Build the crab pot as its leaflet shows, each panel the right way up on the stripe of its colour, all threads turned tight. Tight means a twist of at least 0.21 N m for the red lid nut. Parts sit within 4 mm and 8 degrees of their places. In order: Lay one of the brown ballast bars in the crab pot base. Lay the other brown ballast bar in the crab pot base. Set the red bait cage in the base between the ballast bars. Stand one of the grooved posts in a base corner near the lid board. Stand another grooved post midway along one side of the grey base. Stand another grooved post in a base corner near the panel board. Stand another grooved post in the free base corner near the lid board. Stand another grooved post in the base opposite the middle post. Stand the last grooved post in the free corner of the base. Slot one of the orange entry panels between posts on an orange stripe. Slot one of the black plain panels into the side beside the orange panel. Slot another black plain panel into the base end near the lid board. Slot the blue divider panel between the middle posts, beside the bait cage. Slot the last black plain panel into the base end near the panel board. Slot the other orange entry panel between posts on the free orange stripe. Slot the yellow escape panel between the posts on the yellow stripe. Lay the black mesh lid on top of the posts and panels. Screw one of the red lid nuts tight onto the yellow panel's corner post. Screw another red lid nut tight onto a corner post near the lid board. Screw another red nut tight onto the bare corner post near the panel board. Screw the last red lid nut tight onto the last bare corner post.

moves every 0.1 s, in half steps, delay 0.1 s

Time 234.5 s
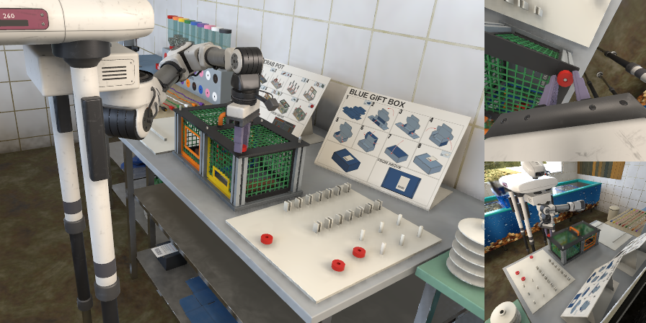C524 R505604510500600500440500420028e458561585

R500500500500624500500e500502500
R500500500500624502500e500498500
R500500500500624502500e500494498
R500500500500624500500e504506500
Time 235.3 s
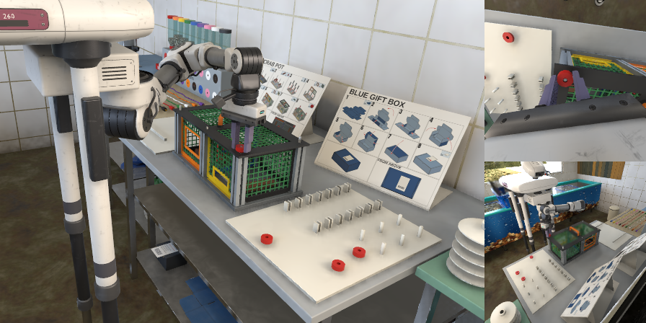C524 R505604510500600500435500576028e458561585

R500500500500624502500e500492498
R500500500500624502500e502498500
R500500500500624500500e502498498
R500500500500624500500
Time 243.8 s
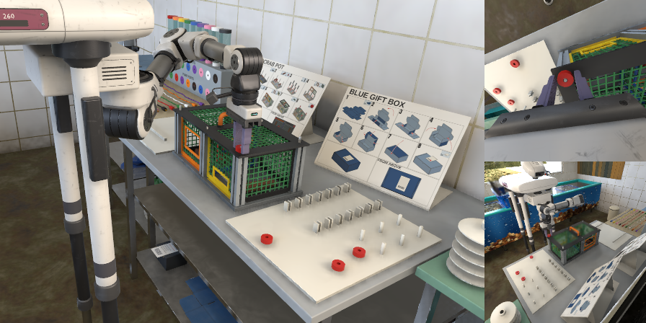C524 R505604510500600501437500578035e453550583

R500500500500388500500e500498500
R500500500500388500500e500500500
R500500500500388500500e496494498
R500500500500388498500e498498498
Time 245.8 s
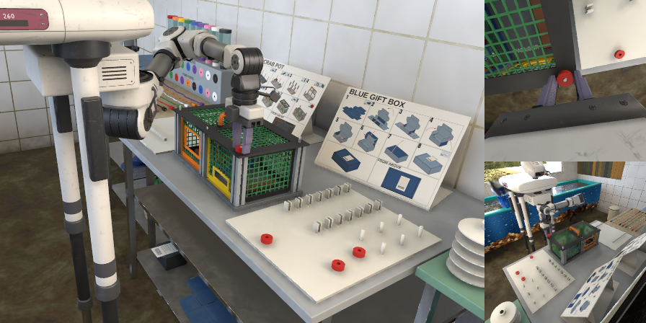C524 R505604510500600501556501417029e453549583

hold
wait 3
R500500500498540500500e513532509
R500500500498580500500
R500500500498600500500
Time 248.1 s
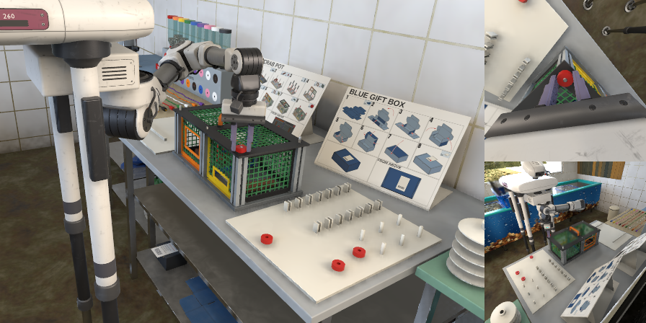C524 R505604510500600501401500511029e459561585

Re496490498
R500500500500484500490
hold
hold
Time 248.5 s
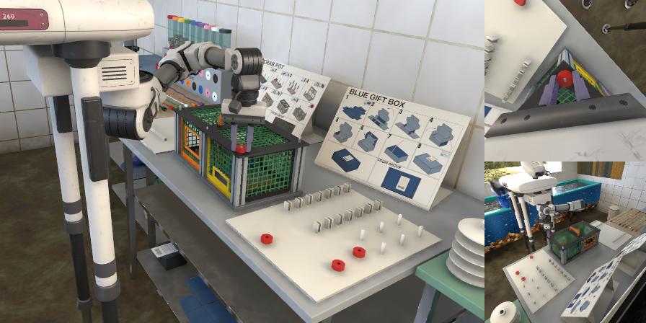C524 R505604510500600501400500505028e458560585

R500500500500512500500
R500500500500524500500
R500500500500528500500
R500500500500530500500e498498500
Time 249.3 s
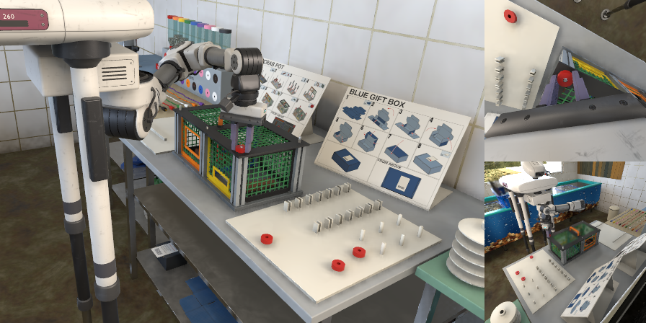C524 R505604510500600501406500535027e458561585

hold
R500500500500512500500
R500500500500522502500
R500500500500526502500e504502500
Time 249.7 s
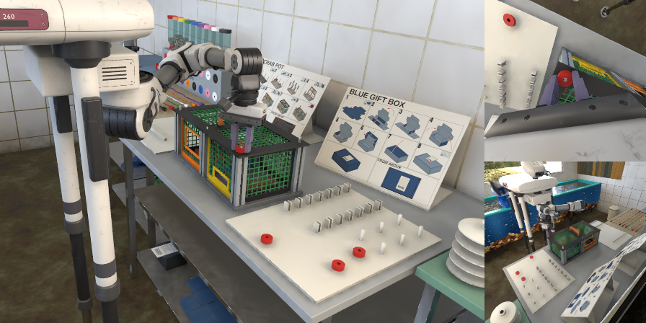C524 R505604510500600501409500542027e459562585

R500500500500524500500e496490498
R500500500500516500500
hold
hold
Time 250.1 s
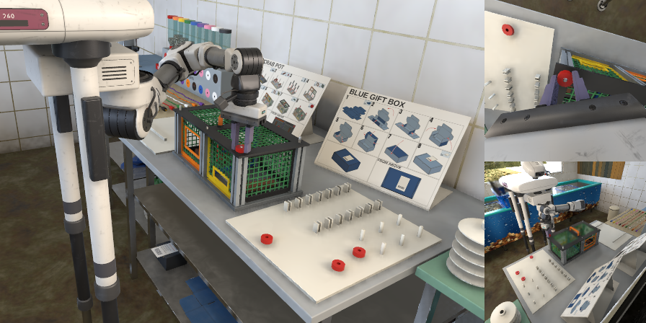C524 R505604510500600501414500551027e458561585

R500500500500504500519
hold
hold
hold
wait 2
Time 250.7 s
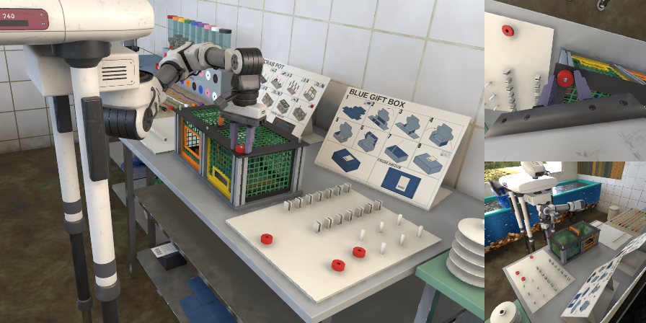C524 R505604510500600501414500552046e458561585

R500498500
R500482500
R502464496500496500500
R506454485500486500500
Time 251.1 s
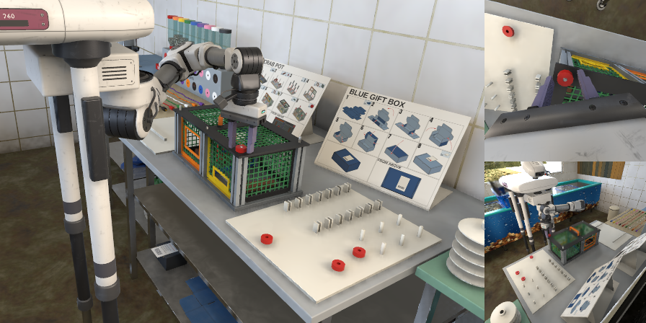C524 R505602510500600501415500552046e458559585

R513460472500472500503
R520486458500458500500
R526514445500444500500
R529536435500436500500e562474463
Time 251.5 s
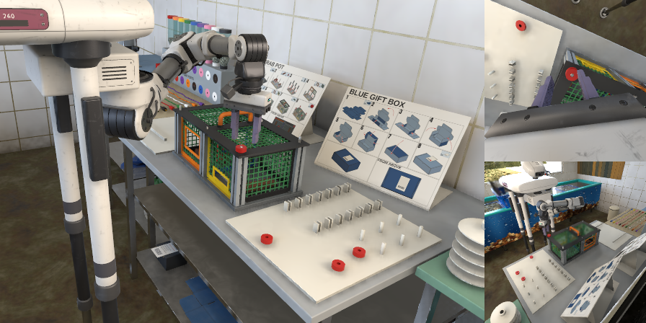C524 R508596503500600501405500530046e465549579

R531548430500432498500e583506463
R531552428500430498500e589522462
R531552430500430500500e588530458
R531552428500430500500e579516451
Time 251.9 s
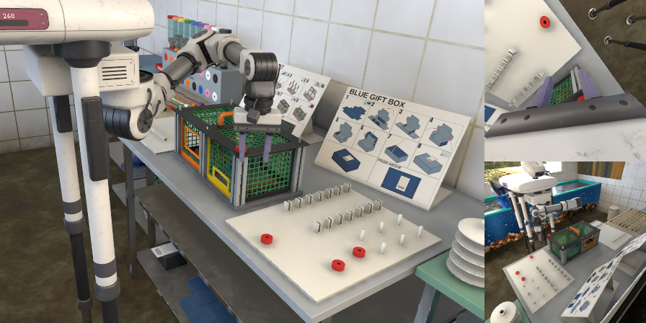C524 R515606488500600501402500481049e483551570

R531552430500430498500e575520448
R531556430500430498500e571528448
R529562433498432498500e563524447
R524572445498446498500e549518453
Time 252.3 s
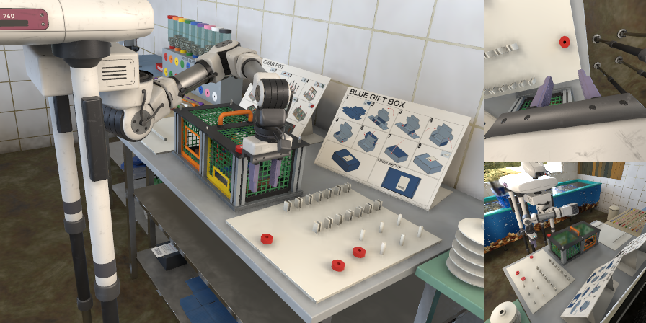C524 R521618473499600501423500436049e498556558

R516576462500462498500e538522464
R508566481500480498500
R503548494500492498500
R502524500
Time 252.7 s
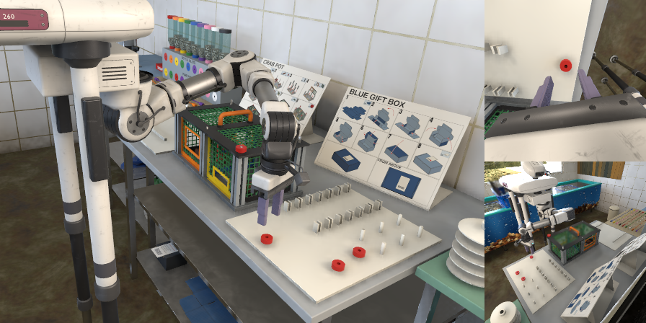C524 R524632466500600501441500420049e504560553

hold
hold
hold
hold
R498514500
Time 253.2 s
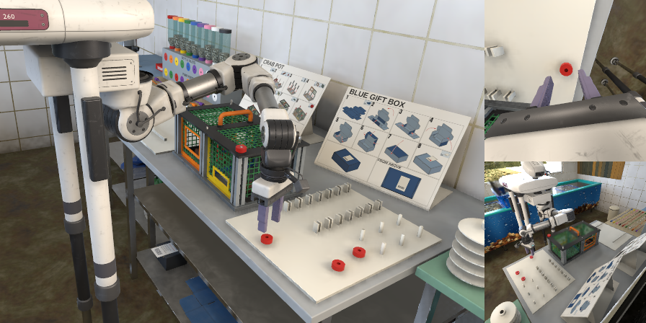C524 R524634466500600500441500419049e504561553

R498528500
R498538498
R498540498
R498538500498500500500
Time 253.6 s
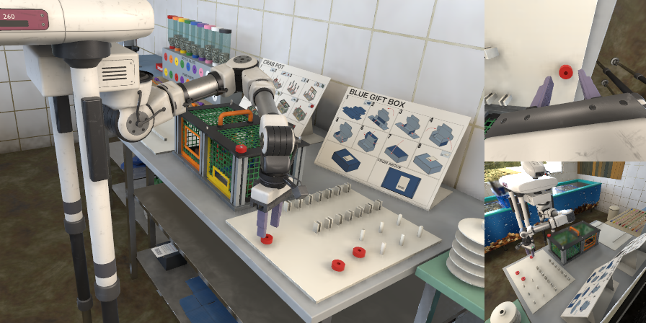C524 R524640466500600500441500419049e505564553

R500530500
R500516500
hold
hold
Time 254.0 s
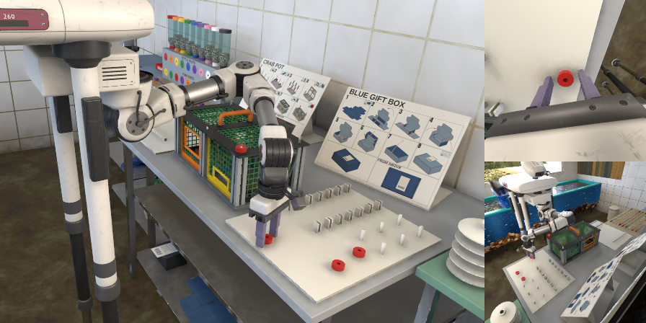C524 R524645466500600500441500419049e506566553

R500500500500500500460
R500500500500500500460
R500500500500500500460
hold
R500500500500500500466
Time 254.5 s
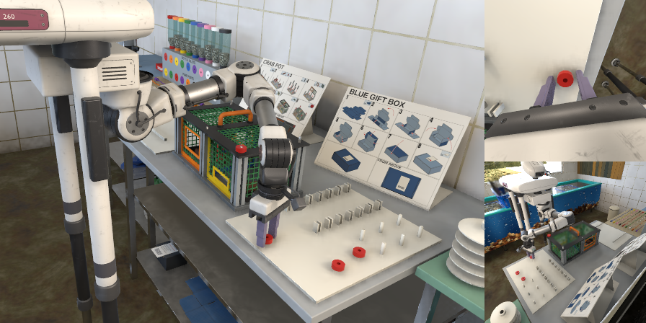C524 R524645466500600500441500419028e506566553

hold
hold
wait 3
R500480500
R500454500
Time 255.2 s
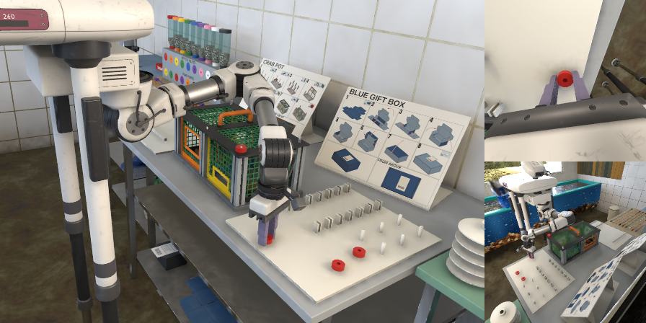C524 R524644466500600499441500419028e505566553

R500426500
R500406502500498502500
R497394508500494502500
R492392515500488500500
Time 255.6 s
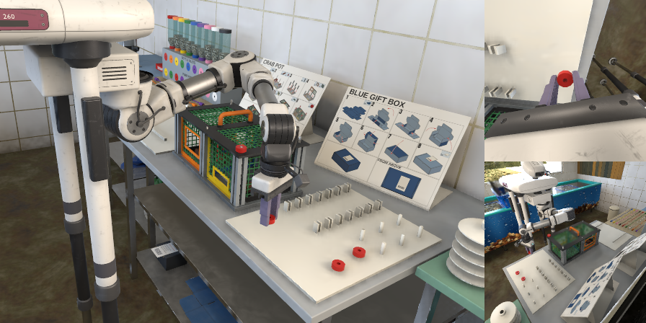C524 R523626467500600500442499418028e501556554

R483398530500474500500e463470528
R475406545500462502500e458490541
R467420564500448502500e439484553
R460436577502438502500e422474559
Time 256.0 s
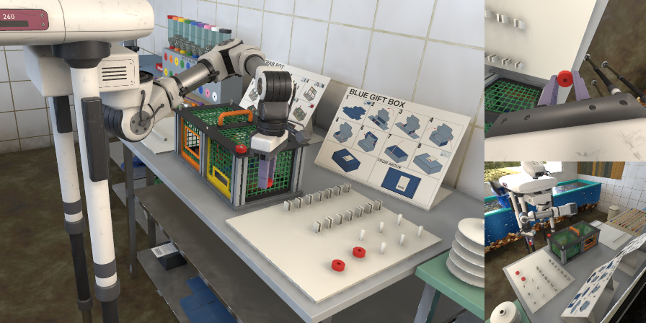C524 R519606476500600499465499406028e492551563

R453456583502432502500e420500565
R451472588500430500500e412512566
R453484589500428500500e398504561
R451488590502426502500
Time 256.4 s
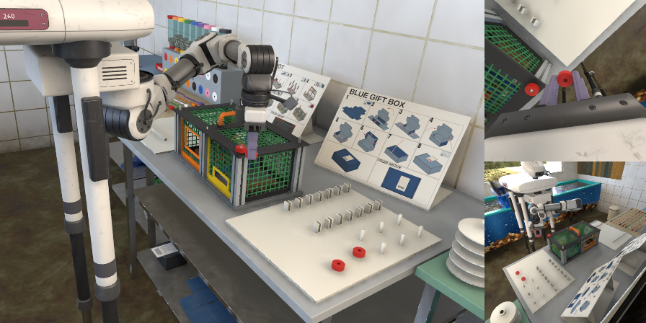C524 R509598494500600499515499401028e472551576

R451492588500428502500
R451492588500428502500
R451492588500428502500
R451490588502428502500e369502518
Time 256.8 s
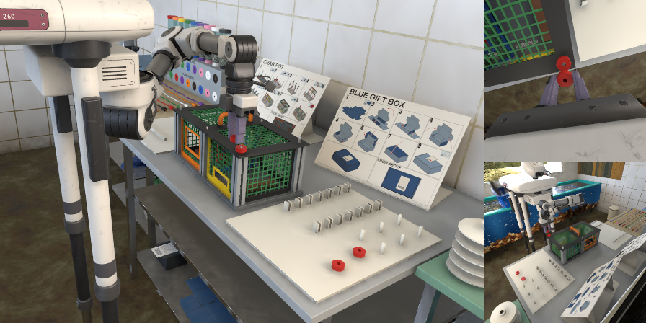C524 R499597512500600499563500422028e445549584

R453490587502430500500
R453492587502430500500
R451492588500428502500
R451490586500428502500
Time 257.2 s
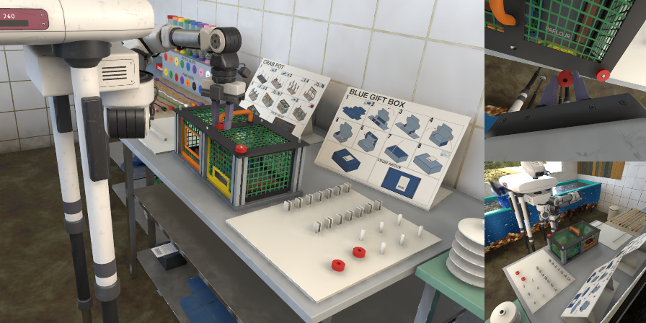C524 R489595531500600500593500464028e417551584

R453490585500430500500e388508470
R451492588502430500500e398510465
R451492588502430502500
R451490588500428502500
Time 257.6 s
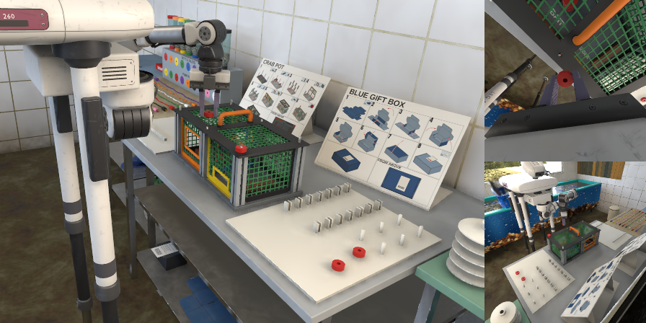C524 R479593549500600500599500515028e394552577

R453490587500428500500
R451492588502430500500
R451492586502430502500
R453490585502430502500e458490460
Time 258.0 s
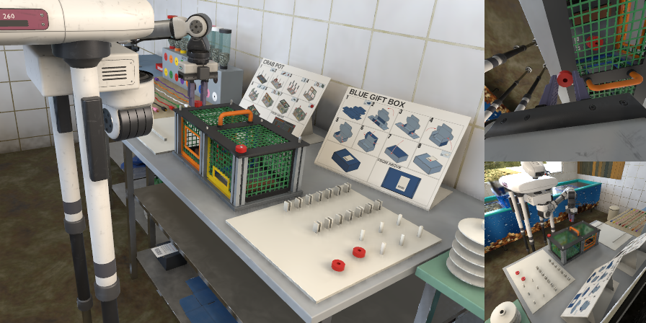C524 R469591568500600500578500563028e380551567

R453490587500430500500
R451492588500430500500
R453492583502430502500
R458492575502436502500e488494485
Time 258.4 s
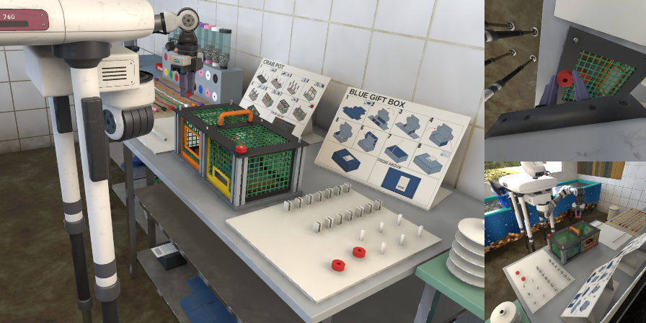C524 R459589586500600499537501593028e374548560

R468494560502450500500e494506497
R476496543500466500500
R488498521
R497498506502496500500
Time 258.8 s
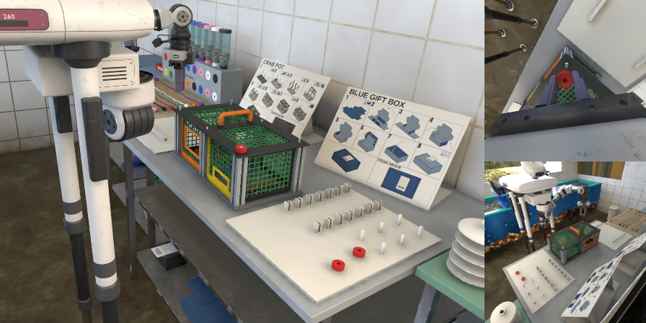C524 R453588595500600499510501599028e373548559

R502500500502500500500
hold
R502502500
R502516500
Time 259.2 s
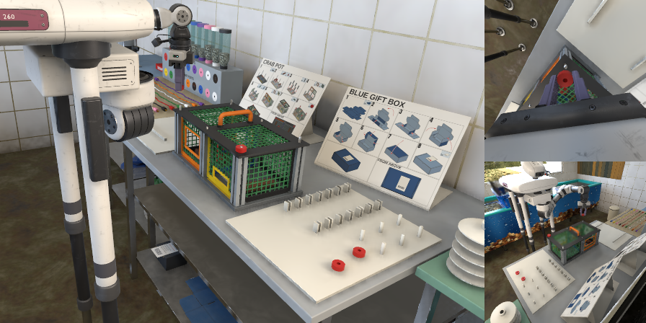C524 R454588595500600500510500599028e373548559

R504530500
R504538500
R504540498
R502538498
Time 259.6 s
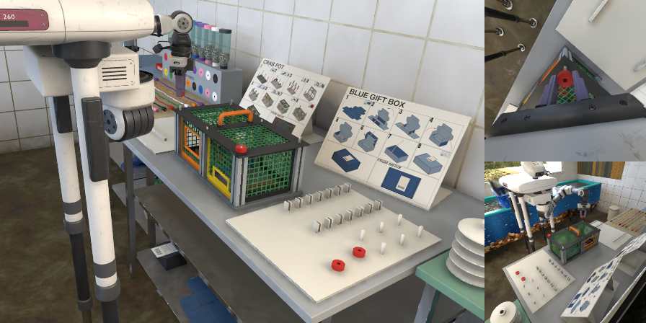C524 R454595595500600500510500599028e372551560

R500532500
R500524500
R500520500
R500516500
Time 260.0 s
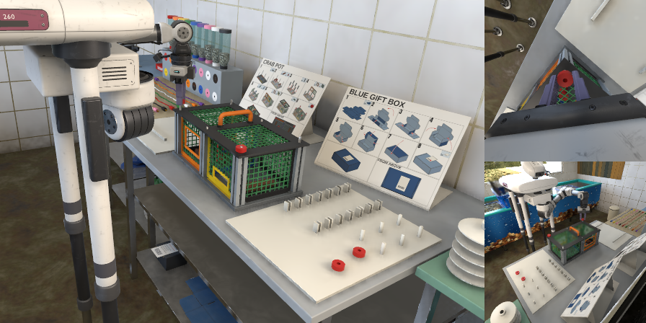C524 R454601595500600500510500599028e372553560

R500516500
R500516500
R500514500
R500508500
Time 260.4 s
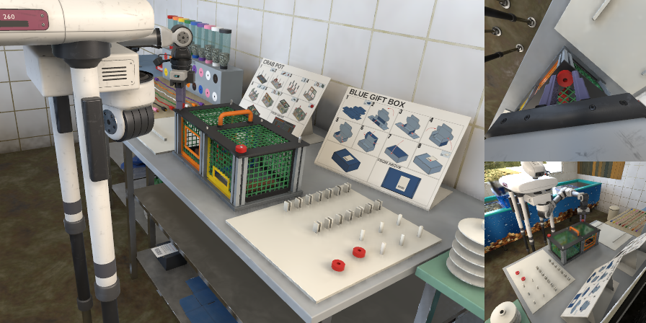C524 R454603595500600500510500599027e371554560

hold
hold
R500508500500490500500
R500506500500480500500
R500504500500474500500
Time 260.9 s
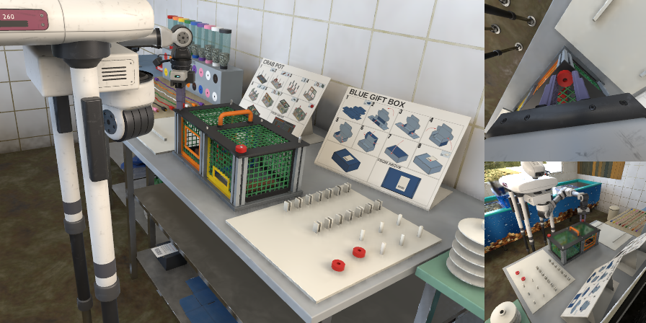C524 R454604595500600501504499600027e371553560

hold
R500502500500534500500e501520510
R500502498498586500500
R500502500498616500500
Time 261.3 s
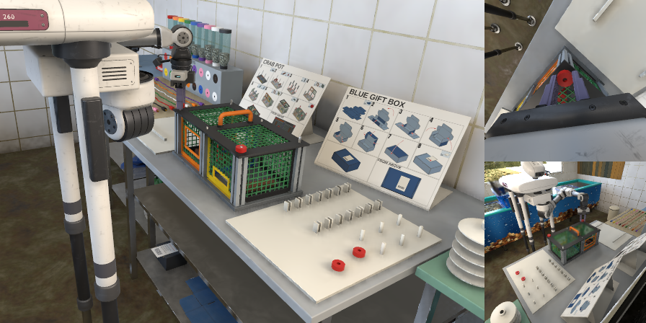C524 R455604595500600500526500597027e371556561

R500502500500624502500e499528512
R500502500500626502500e501516508
R500502500500626502500e502500502
R500502502500624502500e502500502
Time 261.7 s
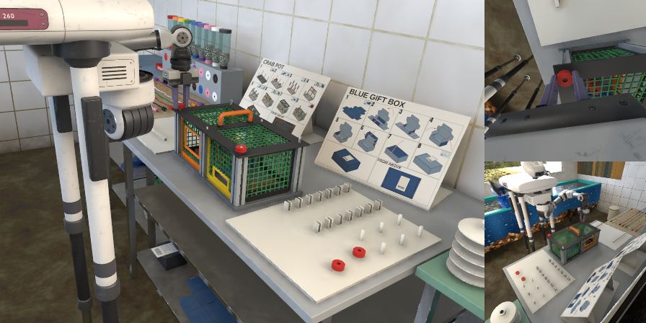C524 R454604595500600500592500540027e371560563

R500502502500624502500e502496500
R502502502500624502500e502498502
R502502502500624502500e502492500
R502502502500624502500e502500504
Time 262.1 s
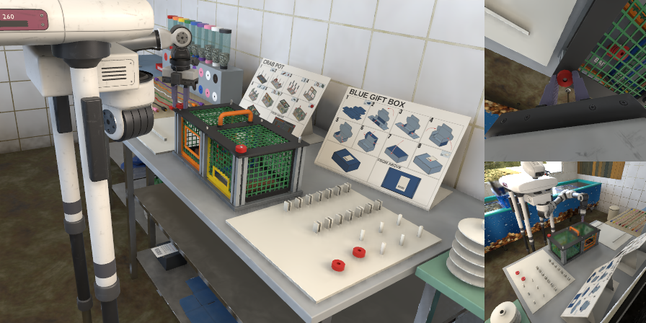C524 R454604595500600500589500454027e371560563

R502502502500624500500e502498502
R504502502500624500500e504500504
R504502502500624500500e505506506
R504502500500626500500e504502504
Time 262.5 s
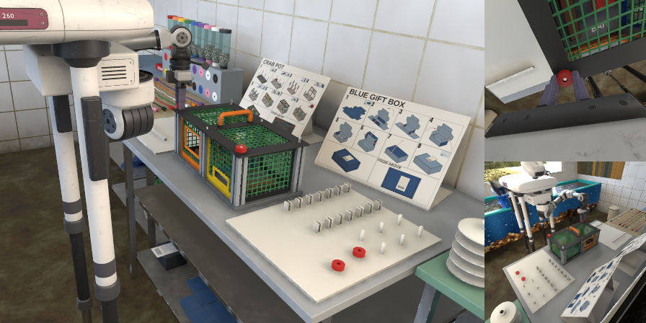C524 R454604595500600500520500402027e371561563

R504502500500626500500e502500502
R504502500500624500500e502498502
R504502500500624500500e502504504
R504502498500626500500e502496500
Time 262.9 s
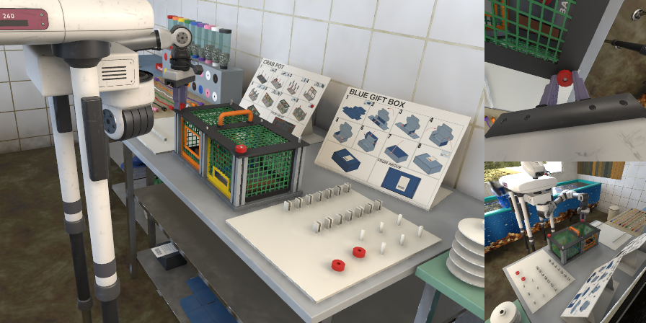C524 R454604595500600500436500423027e371561563

R504502498500626500500e502502502
R504502498500624500500e502500502
R504502498500624500500e502500502
R504500496500624500500e502494500
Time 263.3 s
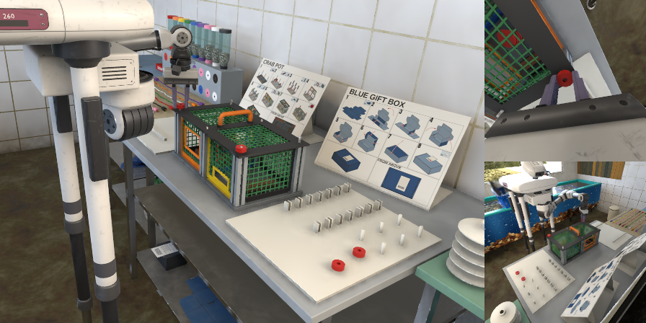C524 R454604596500600500401500514027e371561563

R502500496500626500500
R502500496500626500500e503534514
R502500496500616502510
R502500496500574500508
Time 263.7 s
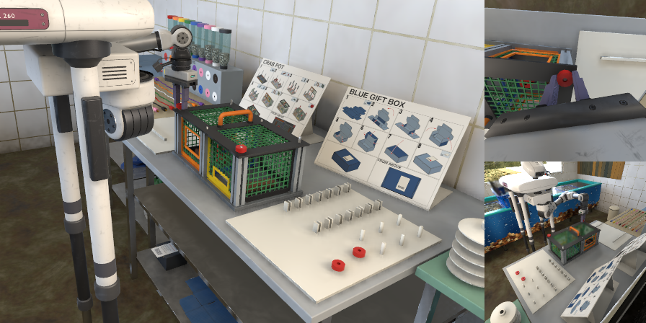C524 R454604595500600500438500579027e372566565

R500500498500530500500
hold
hold
R500500498
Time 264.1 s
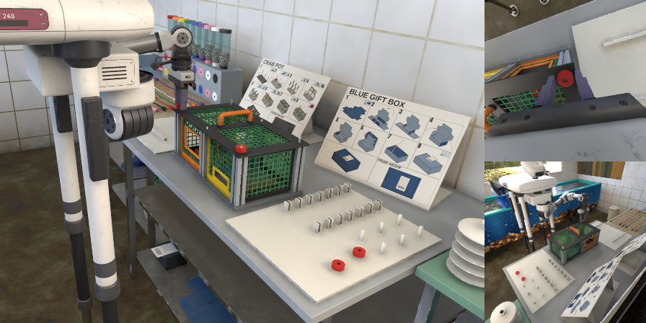C524 R454604595500600500449500586037e372568566

R500500500500492500500
R500500500500450500500
R500500500500404500500e499460486
R500500500500382500500
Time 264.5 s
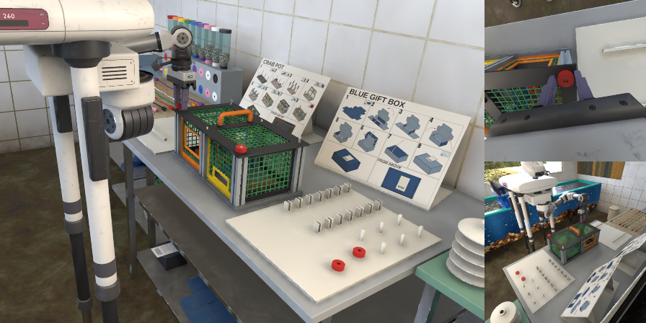C524 R454604595500600500416500555035e371564564

R500500500500378500500
R500500500500376500500
R500498500500376500500e502446478
R500498500500376500500
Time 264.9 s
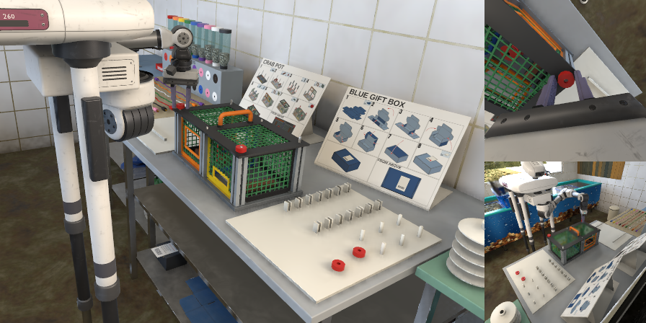C524 R454604595500600500405500469035e371554560

R500500500500376500500e499480490
R500500500502376500500e498504500
R500500500502376500500e498504500
R500500500500376500500e498506502
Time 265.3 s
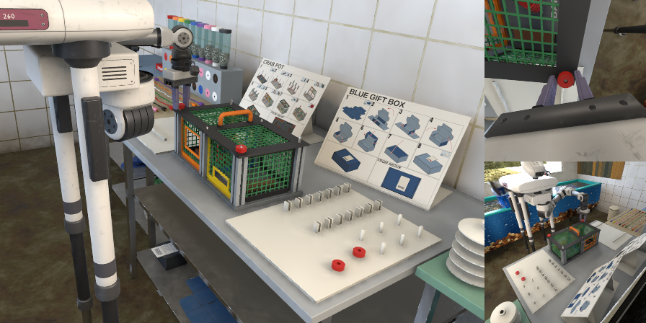C524 R455604595500600501455500411035e372551559

R500500500500376498500e500500500
R500500502500376500500e498506502
R498500500500378500500e502492496
R500500500500378500500e498500498
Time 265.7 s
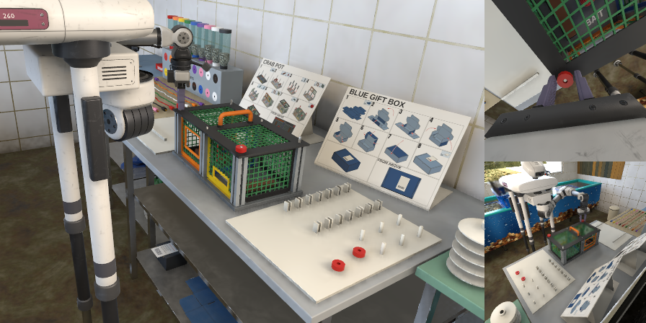C524 R454604595500600500541500409035e372551559

R500500500500376500500e500496498
R500502500500376500500e500504502
R500500500500376500500e498506502
R500500498502376500500e500500500
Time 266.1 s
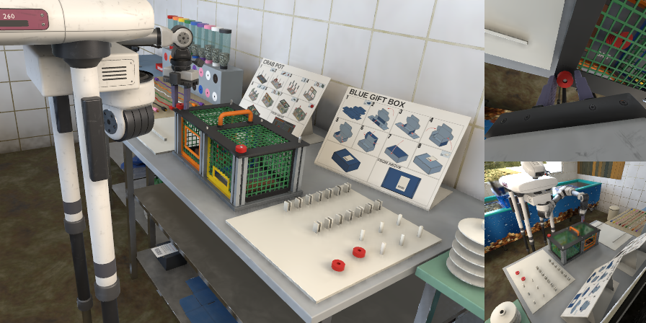C524 R455604595500600500599500486035e372551559

R500500500502376500500e500504502
R500500500500376500500e502494498
R500500500500376500500e502500502
R500500500500376500500e502494498
